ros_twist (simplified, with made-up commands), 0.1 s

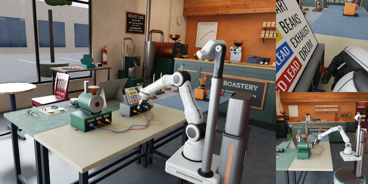R 706 -330 60, 53 -9 -84, -18 -98 -1, 13, tips 23 43 154, 25 92 156, 9 61 97, -14 58 85, -31 56 77. Base. Camera -329 1309 691, 53 -81 -24, -83 -56 4

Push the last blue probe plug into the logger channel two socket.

twist: {linear: {x: -0.123, y: 0.015, z: 0.118}, angular: {x: 0.00, y: 0.00, z: 0.00}}
gripper: {position: 0.015}
thumb: {thumb_x: 0.000, thumb_y: 0.000, thumb_z: 0.000}
index: {index_x: 0.000, index_y: 0.000, index_z: 0.000}
middle: {middle_x: -0.005, middle_y: 0.004, middle_z: 0.016}
ring: {ring_x: 0.000, ring_y: 0.000, ring_z: 0.000}
little: {little_x: 0.002, little_y: -0.006, little_z: 0.009}
cmd_vel: {linear: {x: 0.000, y: 0.000}, angular: {z: 0.00}}
